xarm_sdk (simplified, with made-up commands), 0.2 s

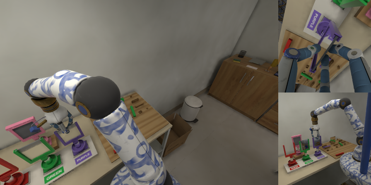R 496 196 1097, -3 -1 -100, 100 -2 -3, 16, tips 0 -18 147, 13 9 146, -12 8 146. Base. Camera 9 101 1618, 62 -45 -65, -59 -81 0
arm.set_servo_cartesian([496.2, 196.1, 1097.0, -178.5, 0.6, 89.1])
arm.set_gripper_position(96)
arm.move_thumb(0.0, -17.5, 146.7)
arm.move_index(13.3, 8.5, 145.9)
arm.move_middle(-12.2, 8.2, 145.6)
base.move(0.0, 0.0, 0.0)

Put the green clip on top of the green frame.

arm.set_servo_cartesian([496.3, 196.2, 1098.0, -178.5, 0.6, 89.1])
arm.set_gripper_position(114)
arm.move_thumb(0.0, -18.2, 146.8)
arm.move_index(15.1, 9.4, 146.1)
arm.move_middle(-14.6, 8.9, 146.2)
